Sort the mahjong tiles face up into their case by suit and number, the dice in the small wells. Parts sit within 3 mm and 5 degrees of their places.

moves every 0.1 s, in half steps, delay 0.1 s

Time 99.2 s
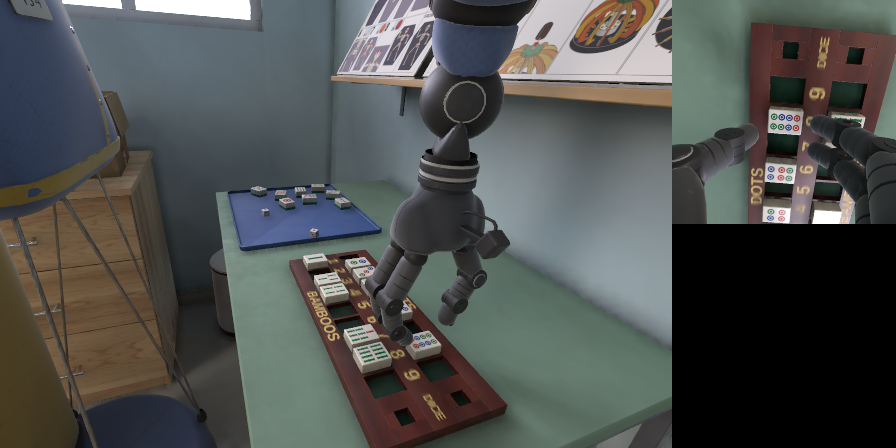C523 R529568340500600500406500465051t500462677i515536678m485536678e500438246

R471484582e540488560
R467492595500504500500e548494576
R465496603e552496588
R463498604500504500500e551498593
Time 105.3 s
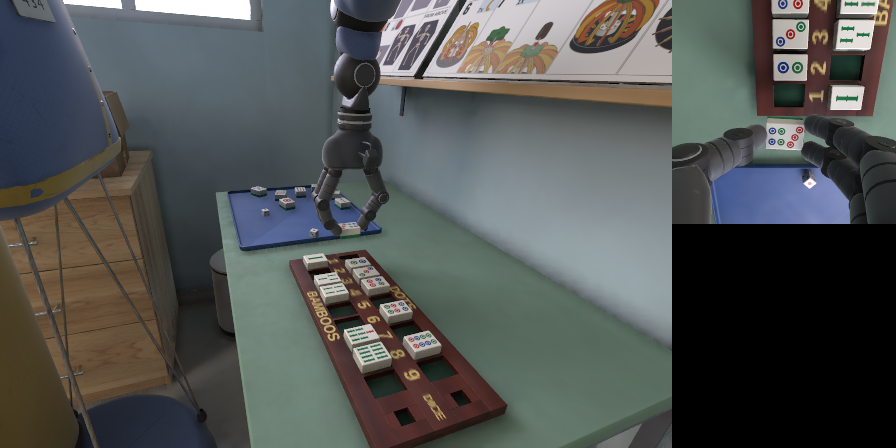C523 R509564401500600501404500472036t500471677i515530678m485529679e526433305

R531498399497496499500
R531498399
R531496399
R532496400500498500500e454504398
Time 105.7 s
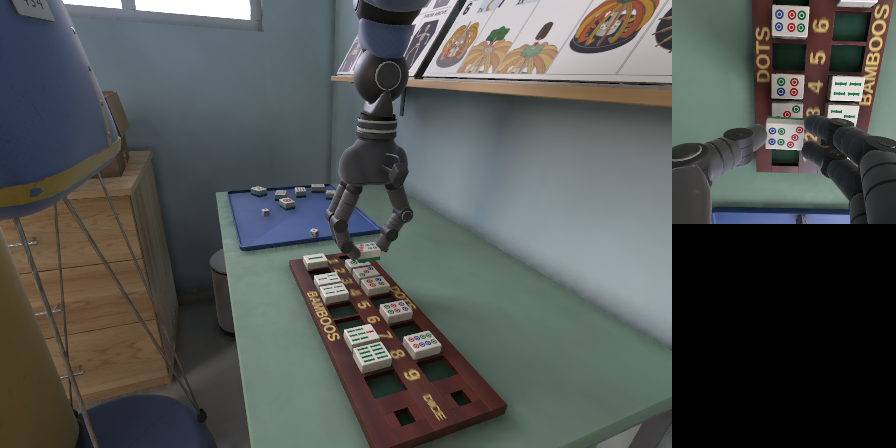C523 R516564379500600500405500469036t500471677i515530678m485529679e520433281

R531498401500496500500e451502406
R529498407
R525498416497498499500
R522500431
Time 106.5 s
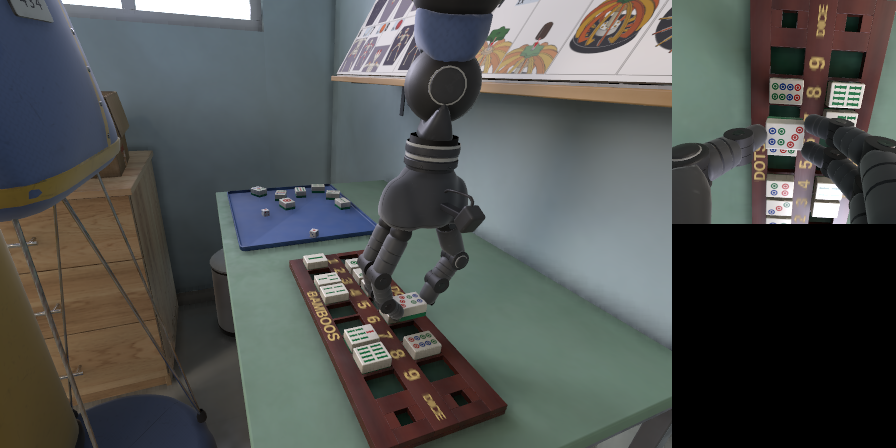C523 R527567346499600500406499467036t500471677i515530678m485529679e504437251

R498520501
hold
hold
hold
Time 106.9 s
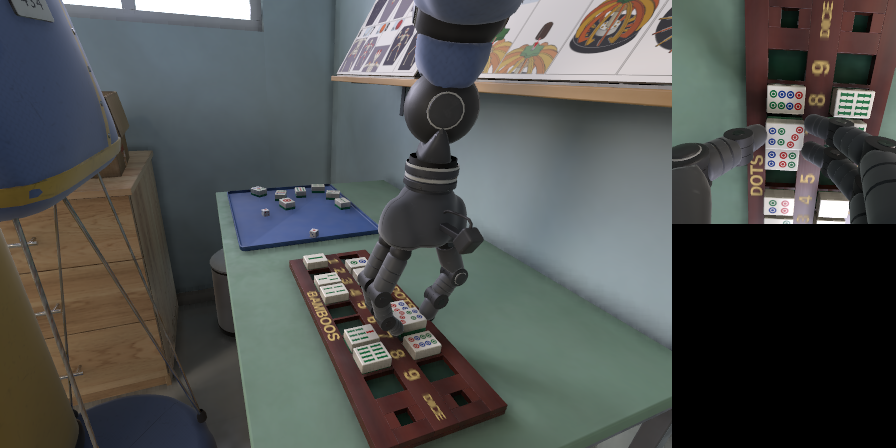C523 R527571346500600500406500467036t500471677i515530678m485529679e505438252

R499500503500498500500
R499504503
R499506503
R498506501
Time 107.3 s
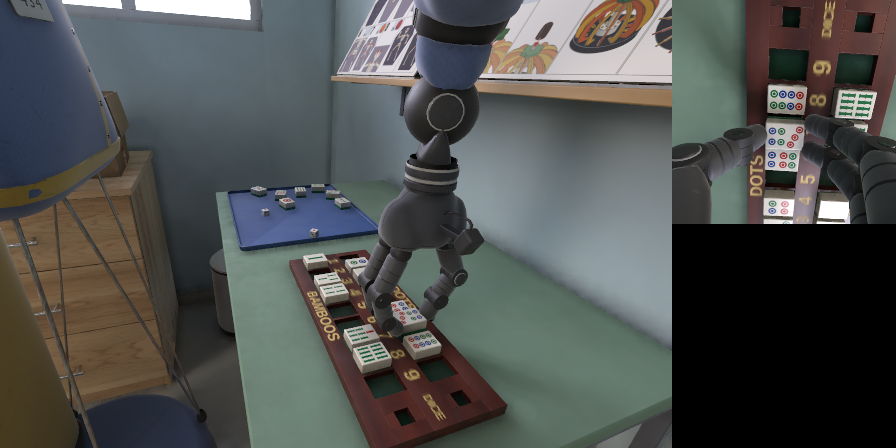C523 R527572346500600500406499466036t500471677i515530678m485529679e505439252

R498506501
R498506501
hold
hold
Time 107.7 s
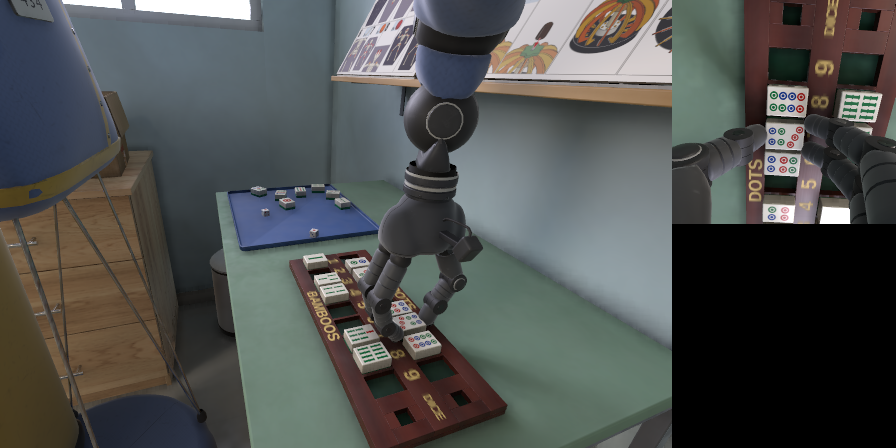C523 R527574346500600500406499466036t500471677i515530678m485529679e505440252

hold
Rt500503499i500497499m500497499
Rt500499500i500499500m500499500
Rt500498500i500502500m500502500
Rt500498500i500503500m500503500
Rt500497500i500505500m500505500
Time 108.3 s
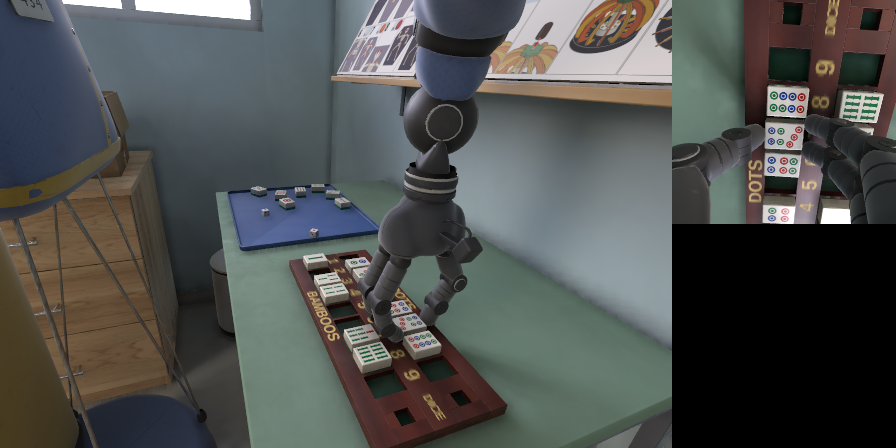C523 R527574346500600500406500466039t500469677i515530678m485530679e505440252

Rt500494500i500506500m500506500
Rt500494500i500504500
Rm500502500
hold
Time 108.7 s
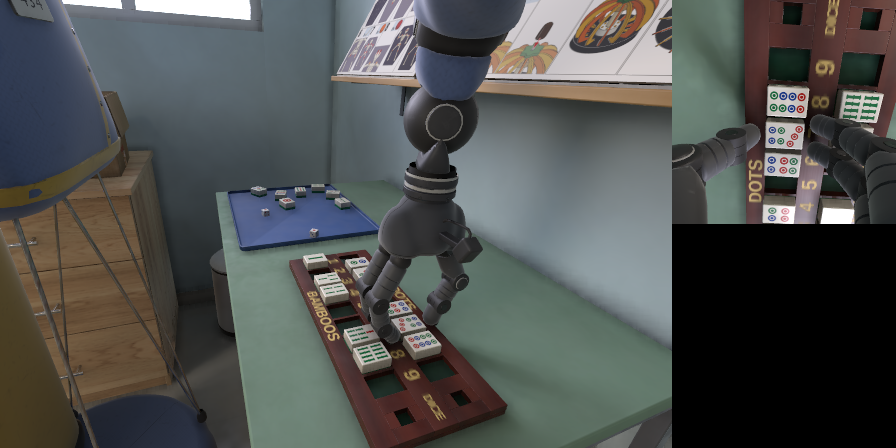C523 R527574346500600500406500466050t500463677i515536678m485536679e505440252

hold
R496490502
R496476502
R493468508
R488466520500504500500
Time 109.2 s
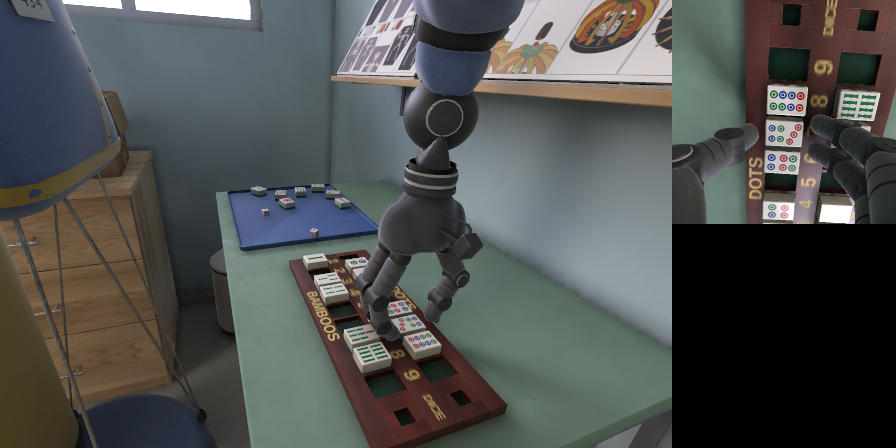C523 R527571346500600500406500466051t500462677i515536678m485536679e505438252

R477470537500508500500
R466476559500512500500e525486541
R456486578500514500500e537490564
R448492592500516500500e544496576
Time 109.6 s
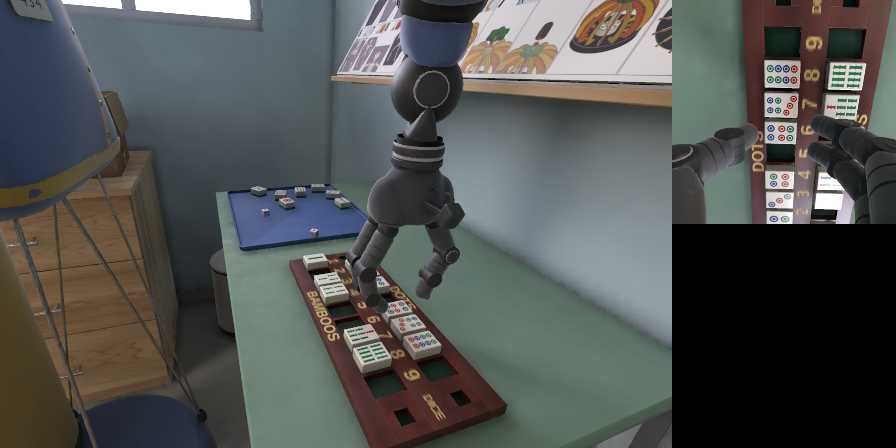C523 R523566353500600500404500471051t500462677i515536678m485536679e508436257

R443496600500518500500e547500586
R442498598500520500500e545504592
R443498600500520500500e544506597
R443498600501520502500e538504604
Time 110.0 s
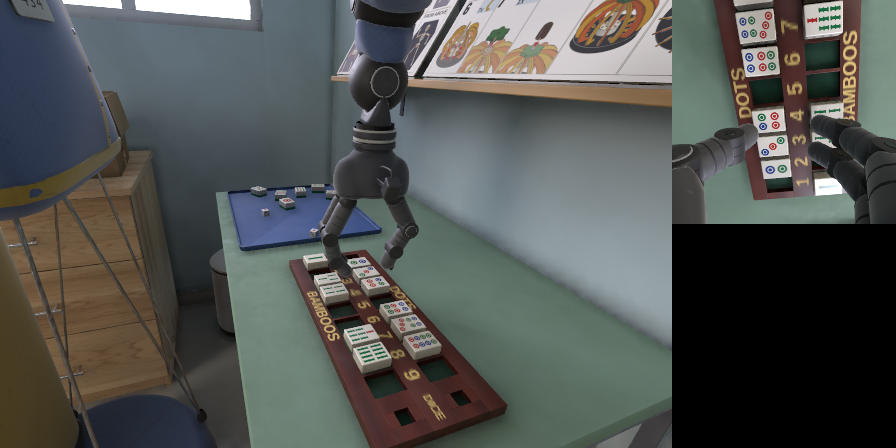C523 R512565373500600499401500484051t500462677i515536678m485536679e518435277

R443498600501518502500e534504604
R443498600502518499500e530508605
R443498600502520499500e525510609
R443496600501520502500e520510612
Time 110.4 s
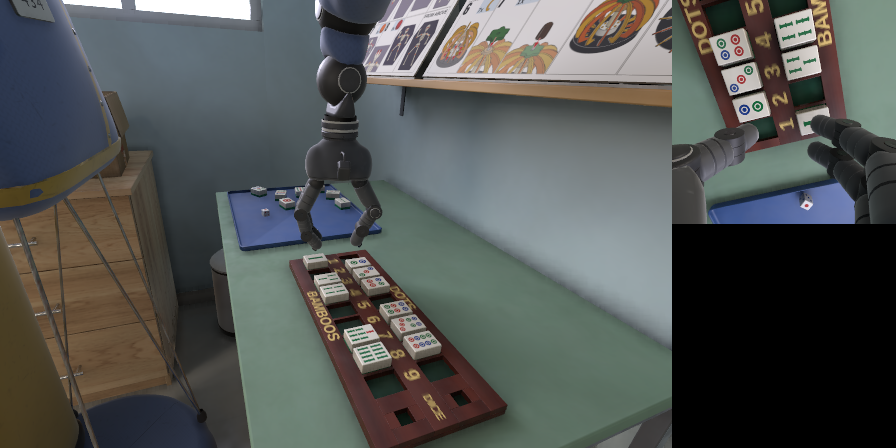C523 R500566395500600499400500499051t500462677i515536678m485536679e526435301

R443498600501518502500e516512610
R443498600502518499500e510512611
R443498600502520499500e506516611
R443496600501520502500e501514606
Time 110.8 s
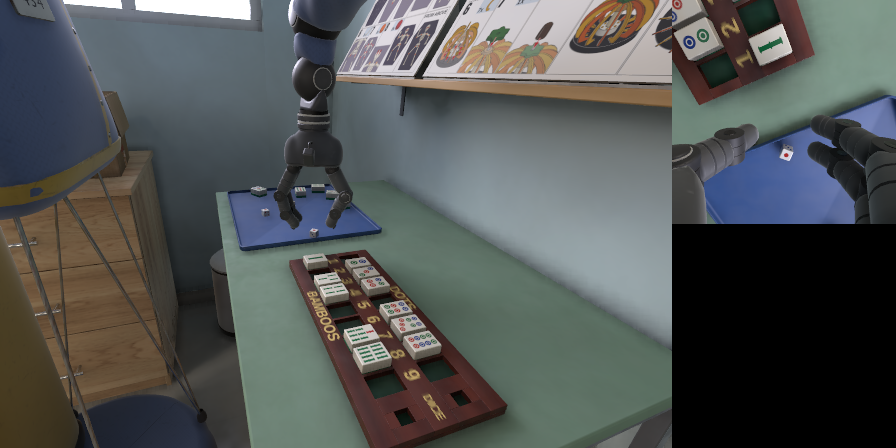C523 R488566416500600499401500513051t500462677i515536678m485536679e530436327

R443498600501520502500e493514613
R442500598502518499500e490514608
R442498598502518499500e484516609
R443498600500520500500e482518605
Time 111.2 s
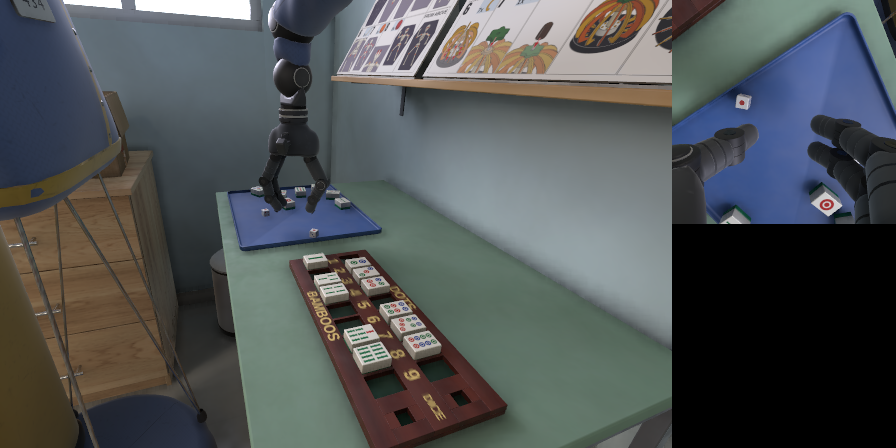C523 R475566439500600500404500529051t500462677i515536678m485536679e527439359

R443498600500520500500e472490608
R443498600502518499500e461470612
R443496600502518499500e458480607
R443498600502520499500e463506595
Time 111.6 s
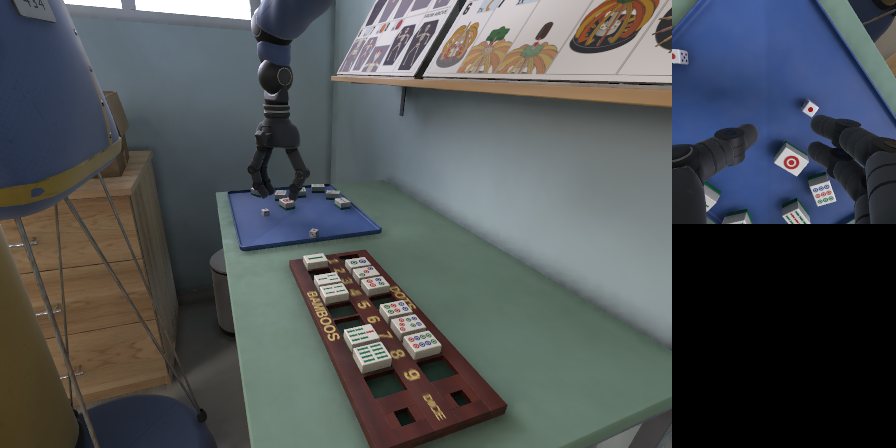C523 R464565461500600499410501543051t500462677i515536678m485536679e519436384

R443500597501520502500e462518589
R443500597501518502500
R448502592502518499500
R453512580502516499500
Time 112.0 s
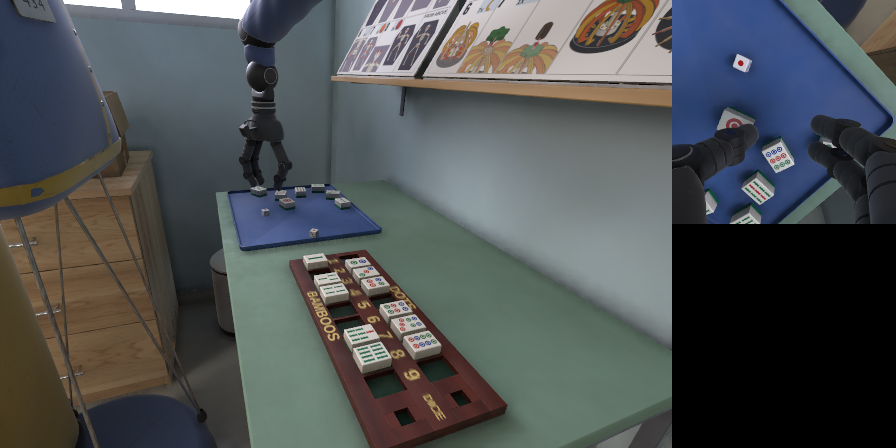C523 R453566479499600499416500554051t500462677i515536678m485536679e512438400

R463520561502512499500
R475520541502508499500
R486514521
hold
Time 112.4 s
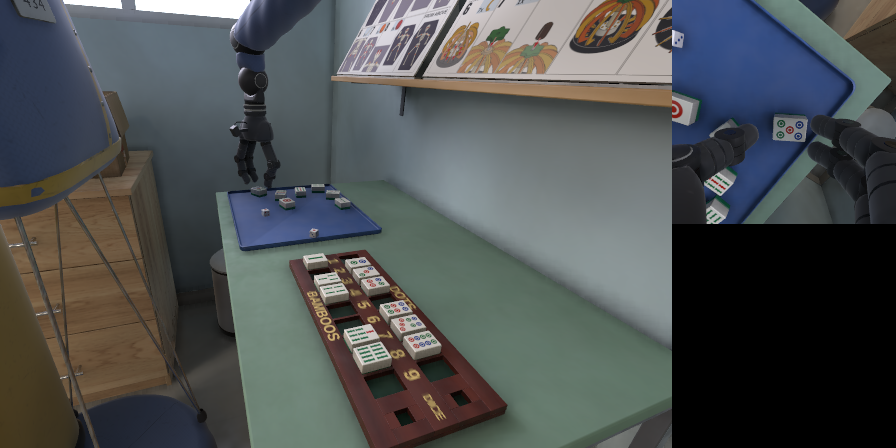C523 R446569493500600499421501562051t500462677i515536678m485536679e505444413

hold
hold
hold
hold
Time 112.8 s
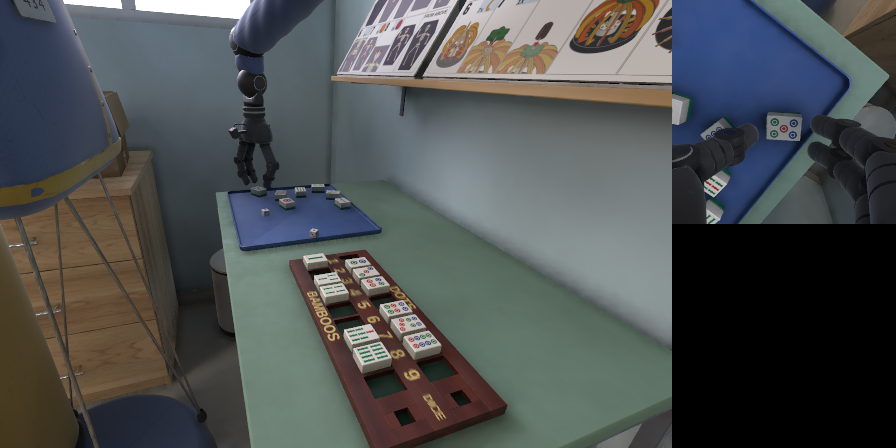C523 R445570494500600500421500562051t500462677i515536678m485536679e504445414

hold
hold
R499500498
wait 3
R496514497t500505500i500495500m500494500
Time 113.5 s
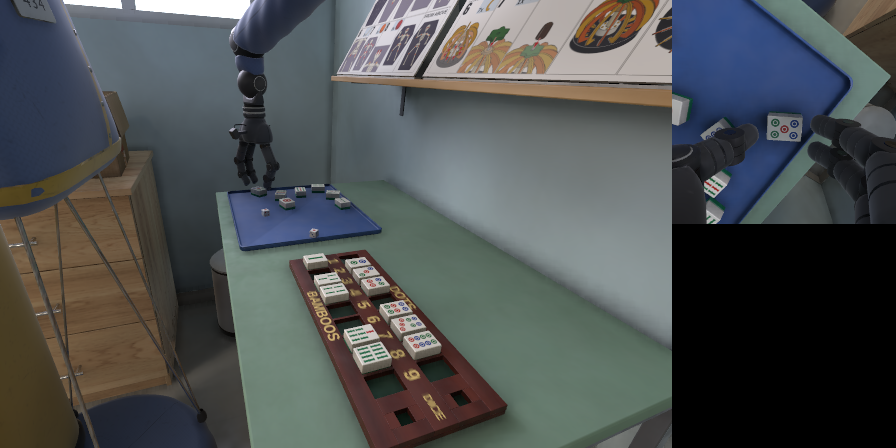C523 R445571494500600500421500562051t500462677i515536678m485536679e504445413

R498528496
R505524493t500505500i500495500m500494500
R510508490t500505500i500495500m500494500
R509502491t500505500i500495500m500494500
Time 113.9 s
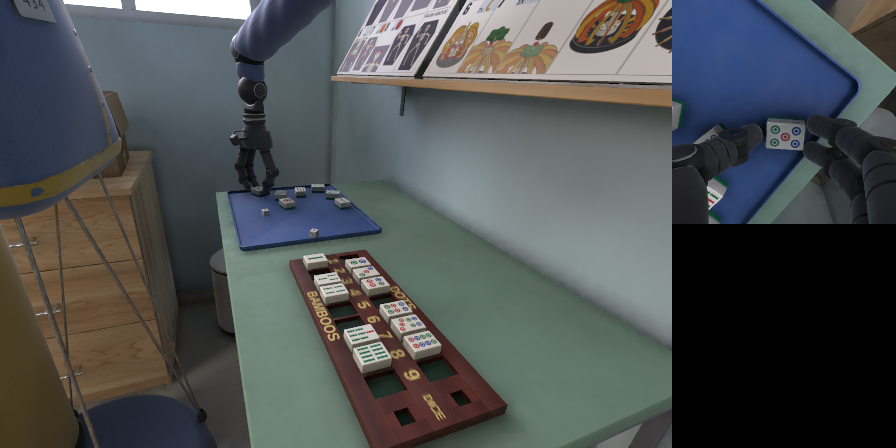C523 R446575493500600500421500562041t500467677i515531678m485530679e505448413

Rt500505500i500494500m500494500
Rt500502499i500498499m500498499
Rt500505498i500497498m500496498
Rt500507498i500496499m500495498
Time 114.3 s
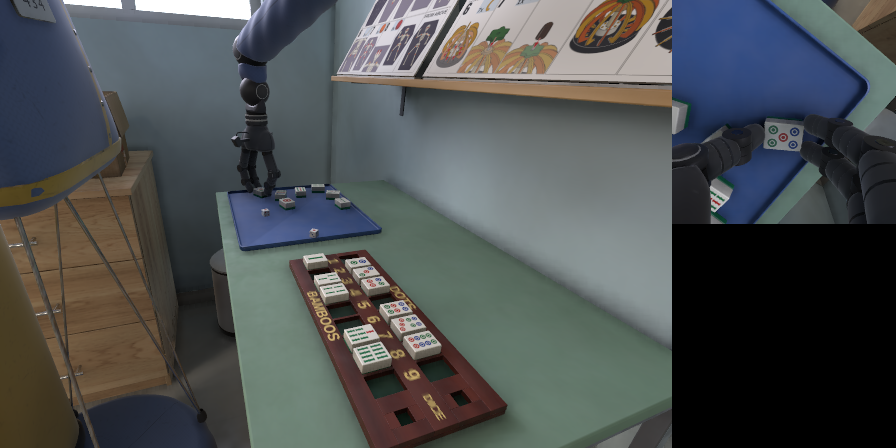C523 R447575492500600500421500562037t500469677i515529678m485528679e506448412

R497496499i500496499
R497488499e501486497
R499476498i500495499
R502464492
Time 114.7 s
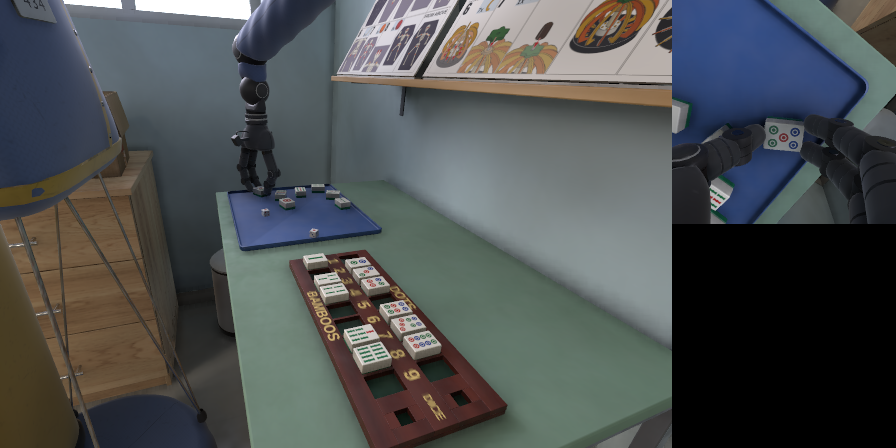C523 R447574492500600500421500562036t500470677i515529678m485528678e506447412

R508458485500498500500
R518460470500492500500
R528468451500488500500
R538478432500486500500
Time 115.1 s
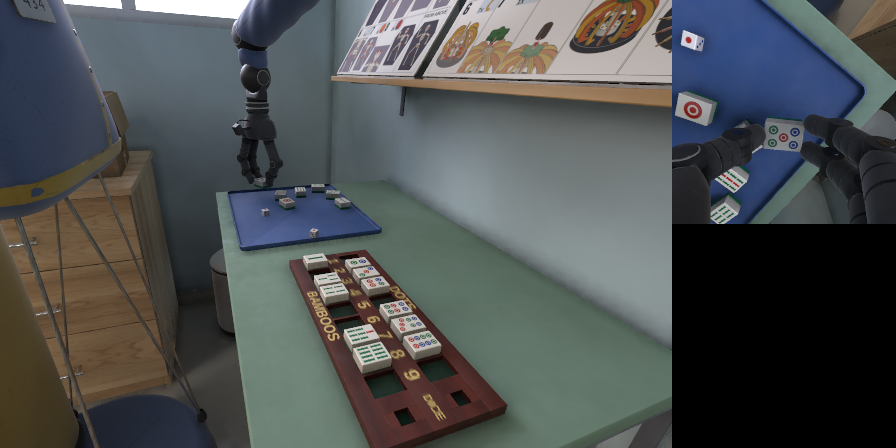C523 R450566485500600500418500558036t500470677i515529678m485528678e509440405

R545486416500482500500
R551490406498478501500e546476404
R556494401498478501500e543476399
R556496401498478501500e539482397
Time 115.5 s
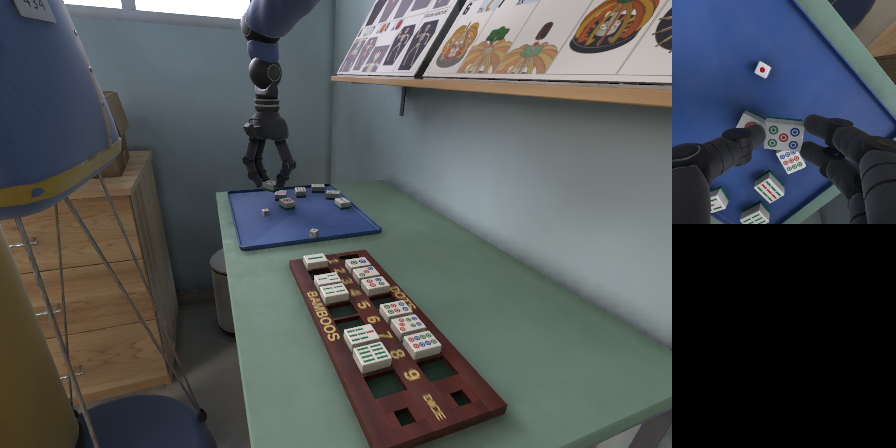C523 R460564469500600500412500547036t500470677i515529678m485528678e516436391

R556498401498478501500e536486394
R556498401497478499500
R556498401499478498500
R554498402500478500500
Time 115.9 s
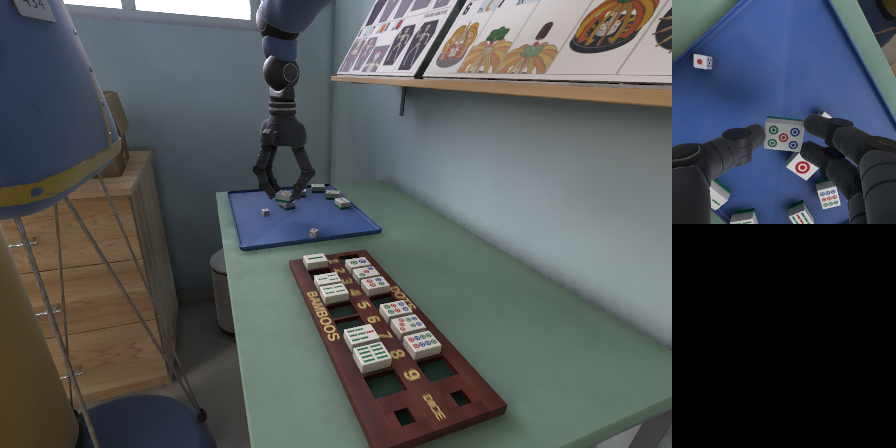C523 R474564445500600501405500530036t500470677i515529678m485528678e525432362

R555498404498478501500e518488386
R555498404497478499500e511482390
R557498403497478499500e506486385
R554498402497478499500e503490380
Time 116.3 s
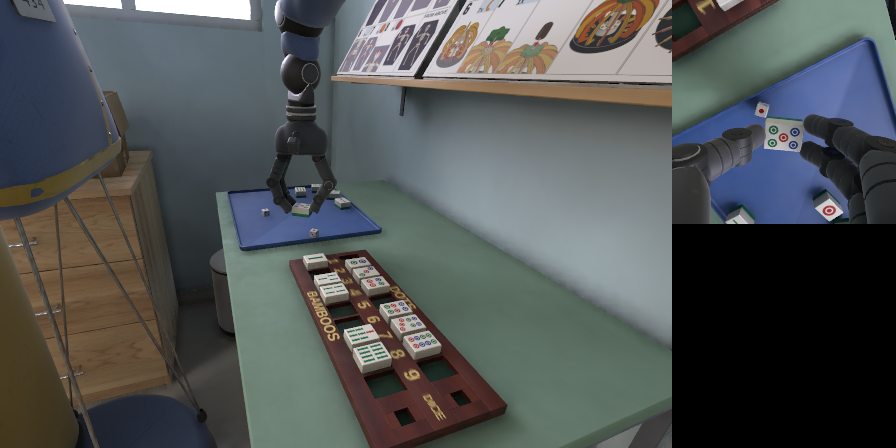C523 R484564426500600500401500515036t500470677i515529678m485528678e528429344

R556498401500478500500e497494377
R554498402500478500500
R557496403499478498500
R555498404497478499500e481496385
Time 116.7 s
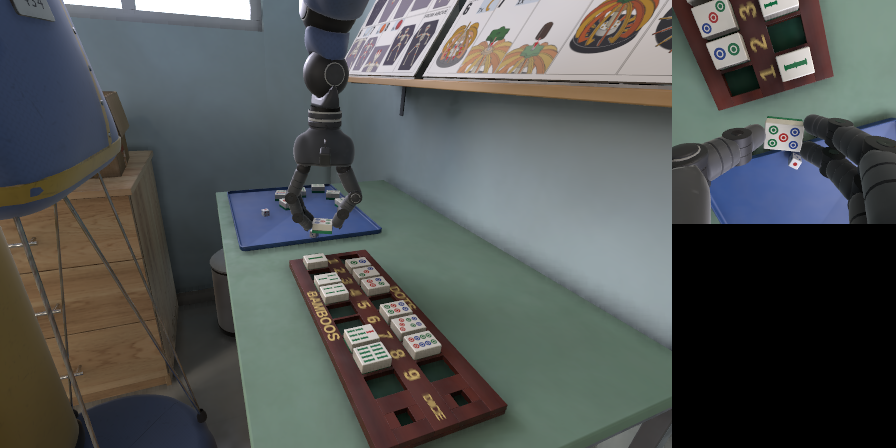C523 R498564403500600501400500497036t500470677i515529678m485528678e526428311

R555498404497478499500e475492384
R556498401499480498500e469498385
R554496402499480498500e466500387
R551496406497480499500e465500398
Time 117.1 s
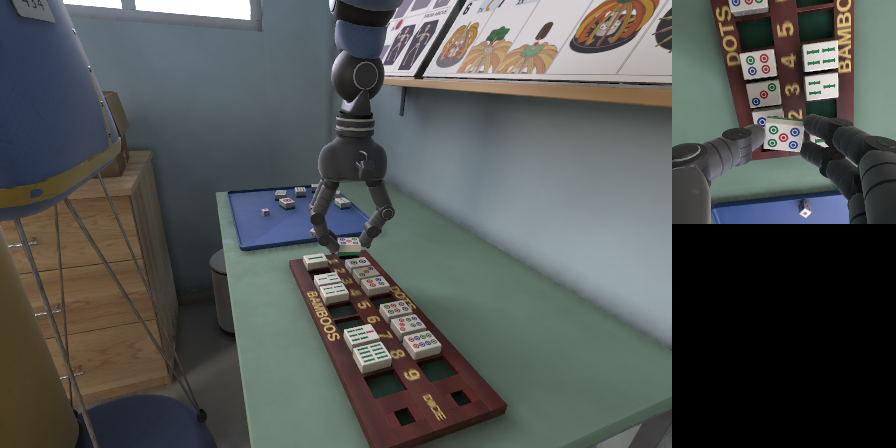C523 R509564384500600501401500483036t500470677i515529678m485528678e522426293

R548498412497480499500e465506407
R543500429499482498500e469508426
R533506443499486498500e475526434
R519514464499492498500e486548449
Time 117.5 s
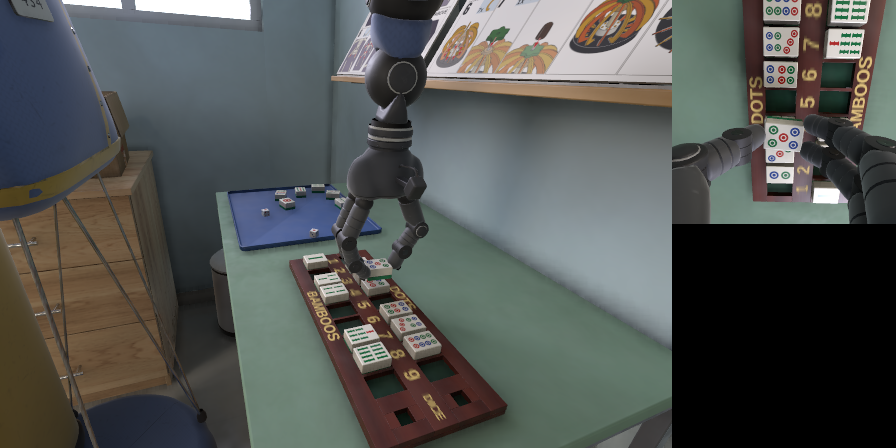C523 R519564367500600501405500469036t500470677i515529678m485528678e514427273

R509524479e494544469
R504530491497498499500e503530494
R500526500
R497514504
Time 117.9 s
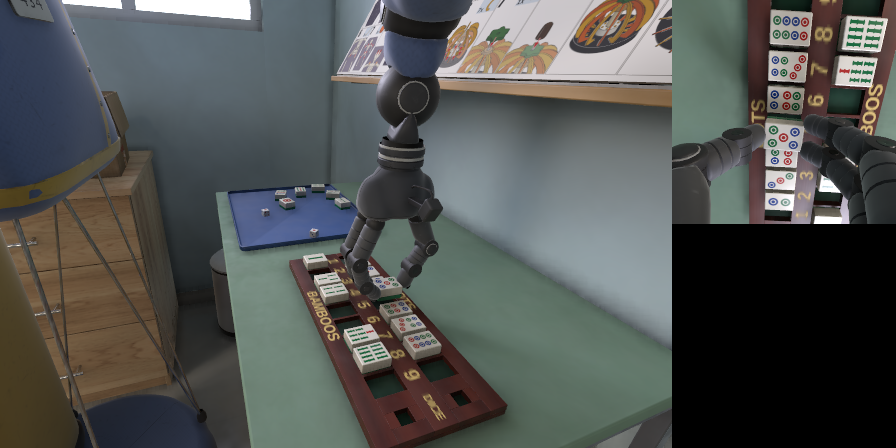C523 R521570362500600500406500466036t500470677i515529678m485528678e513434267

R496502502
hold
hold
hold
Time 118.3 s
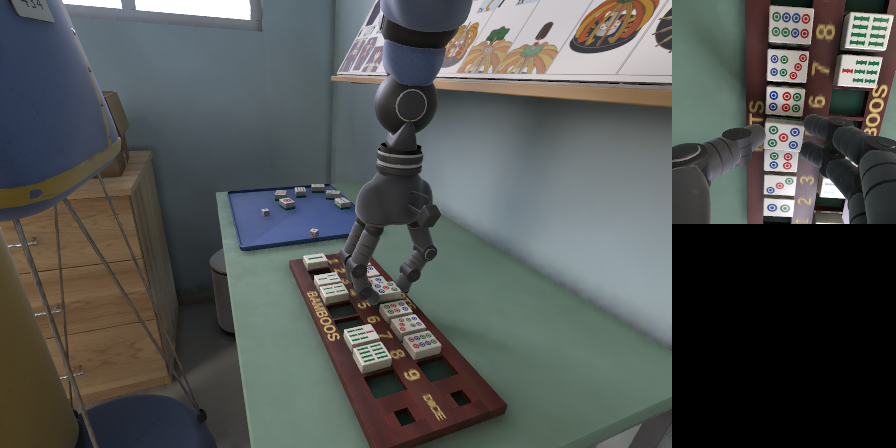C523 R521571362500600500406500466036t500470677i515529678m485528678e514436267

hold
R497496504
R498496505
R497496504
hold
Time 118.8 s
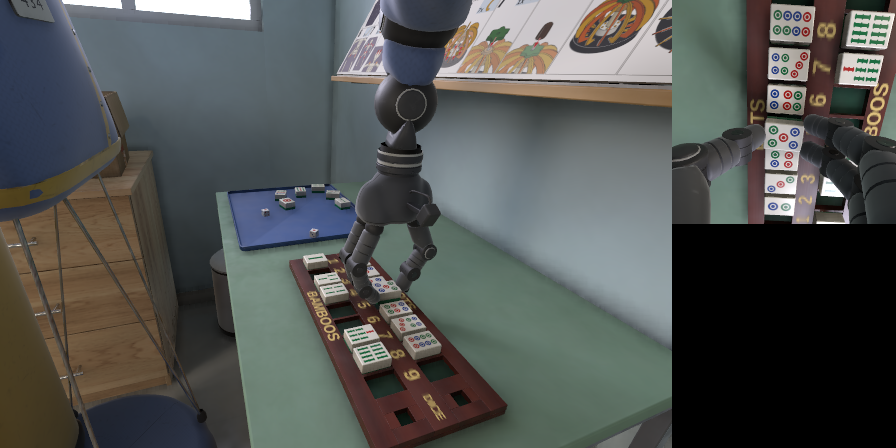C523 R521571363500600500406500466036t500470677i515529678m485528678e514436268

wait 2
R498502501500496500500
R498504501500492500500
R498506501
R498506501
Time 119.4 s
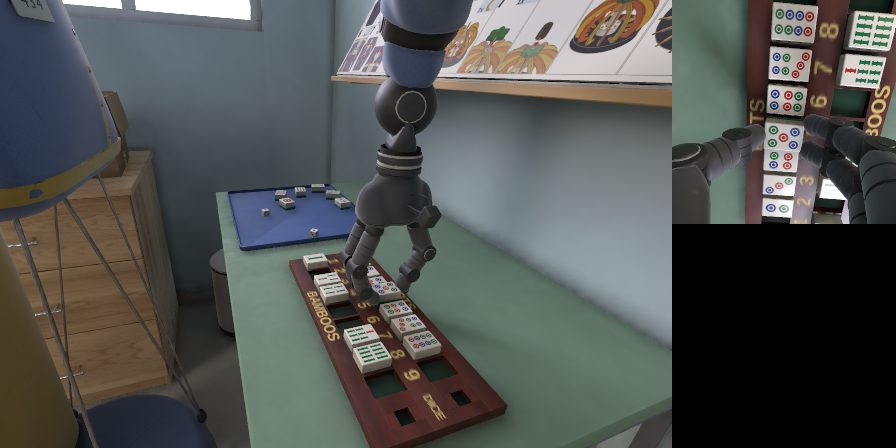C523 R521572363500600500407500464036t500470677i515529678m485528678e514436268

R498506501
R498506501
hold
hold
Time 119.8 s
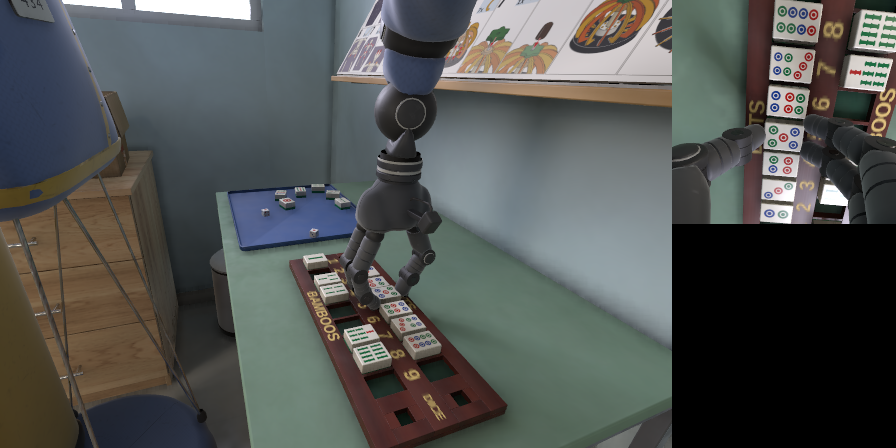C523 R521574363500600500407500463036t500470677i515529678m485528678e514437268

hold
Rt500503499i500498499m500498499
R496496502t500501500i500499500m500499500
Rt500498500i500502500m500502500
R498496501500498500500t500497500i500503500m500503500
Rt500496500i500504500m500504500
Rt500495500i500506500m500507500
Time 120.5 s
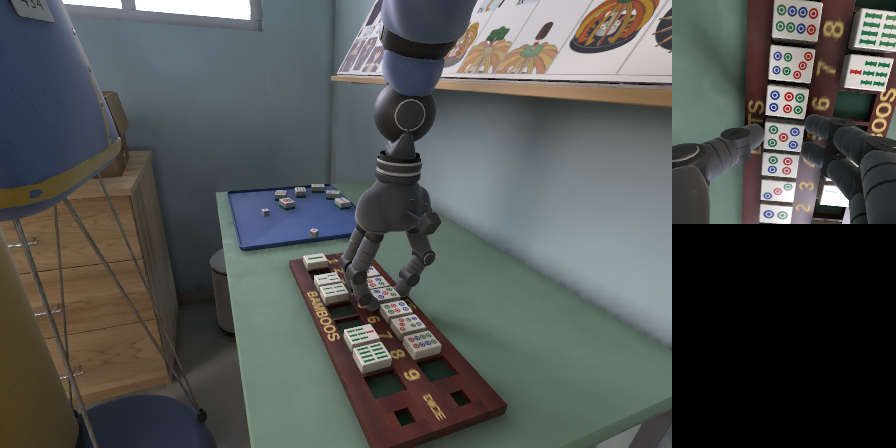C523 R521574363500600500407500462040t500468677i515531678m485530678e514438268

R496498502
Rt500497500i500503500
hold
hold
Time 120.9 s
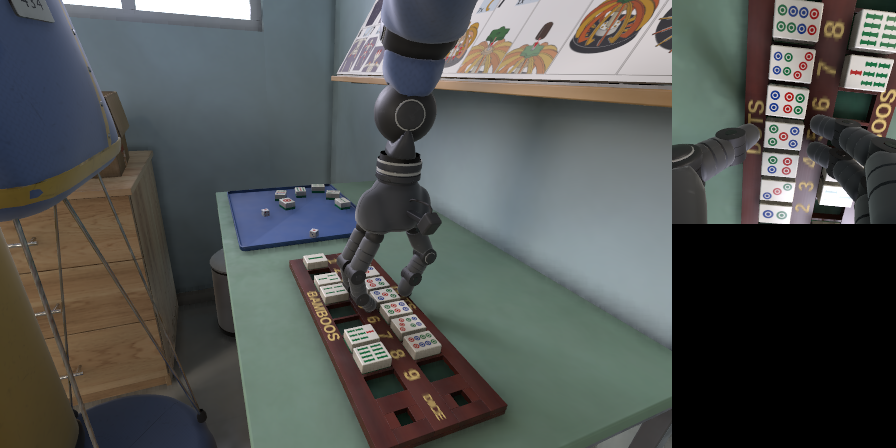C523 R521574363500600500407500462051t500463677i515536678m485536678e514438268

R498490501
R498476501
R498468508500504500500
R494466519500508500500
R492470536500514500500e510484527
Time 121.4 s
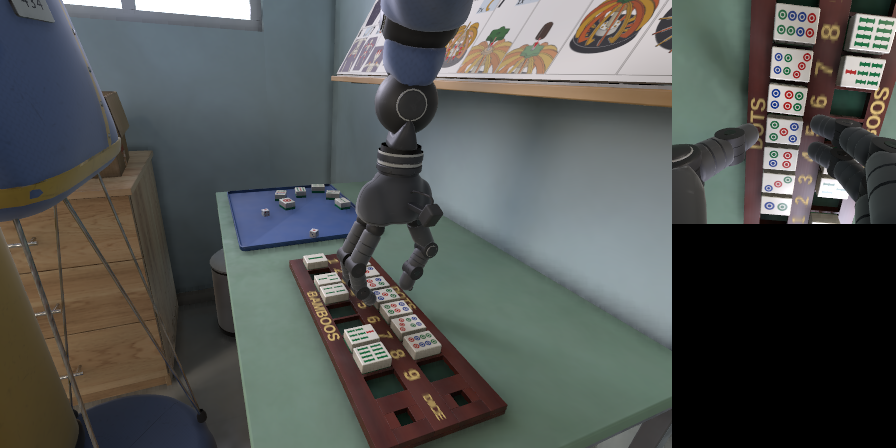C523 R521570363500600500407500463051t500462677i515536678m485536678e514436267

R490476558500520500500e520486546
R488484575501526497500e527492563
R487492589501532497500
R485496594502536499500
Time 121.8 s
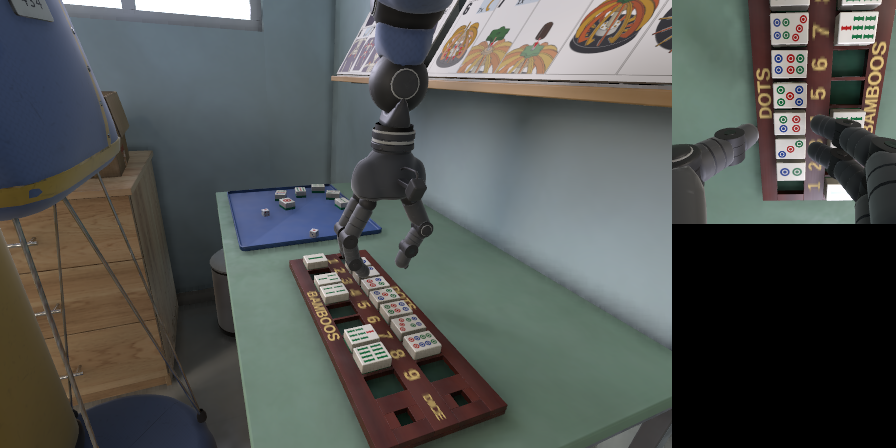C523 R520566374501600500403501477051t500462677i515536678m485536678e518432277

R485498594502536499500
R485498594502536499500e527508588
R484498595502536499500e525510591
R485496594502538499500e521512589
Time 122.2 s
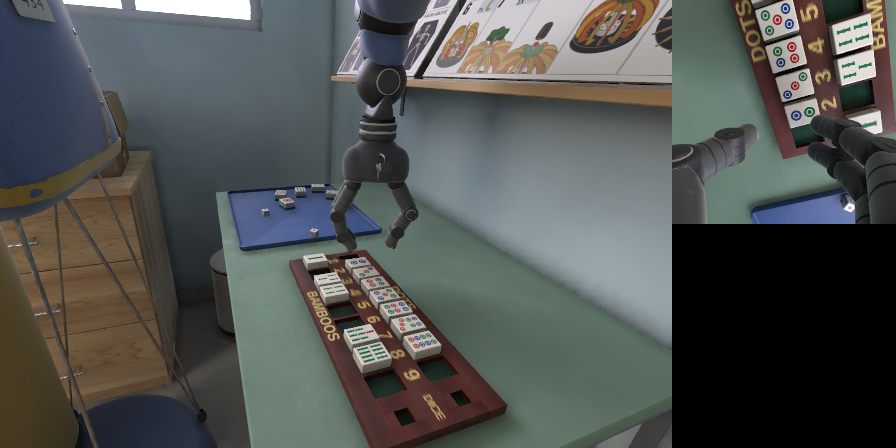C523 R517566394501600500400501503051t500462677i515536678m485536678e525434297

R485496594502536499500e517512586
R486498596504536498500e514514588
R485498594504536498500
R485496594504536498500
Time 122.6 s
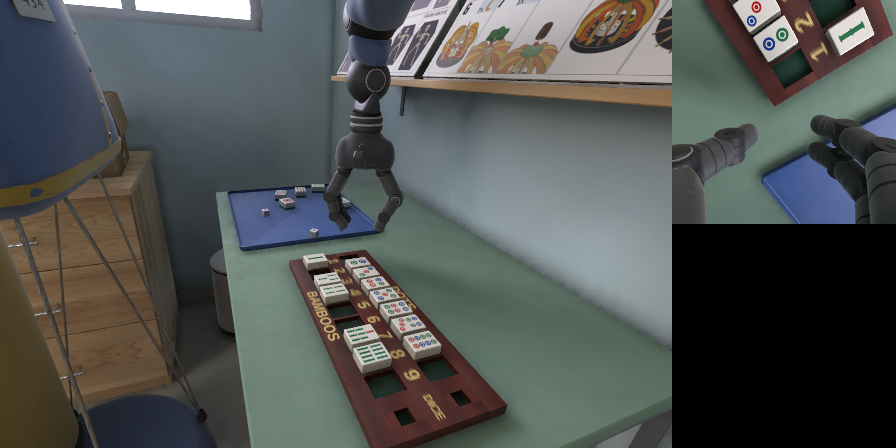C523 R515566414502600501405502531051t500462677i515536678m485536678e529435317

R485498594502536499500
R484498595502536499500e502516588
R484498595504536498500e498512585
R485496594504536498500
